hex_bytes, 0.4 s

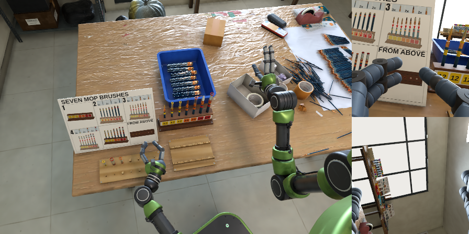R 393 752 763, -17 -26 95, 4 -97 -26, 126, tips 0 -75 146, 12 74 147, -12 74 147. L -85 1018 469, -25 0 97, 97 0 25, 22, tips 0 20 146, 12 -19 147, -12 -19 147. Base. Camera 1912, 3 85 52, 100 -3 0

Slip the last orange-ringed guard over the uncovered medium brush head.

8048027FF8008008000008008008008008008008008008006F93D46B8881801802D3A800800800800800800800800800800800800
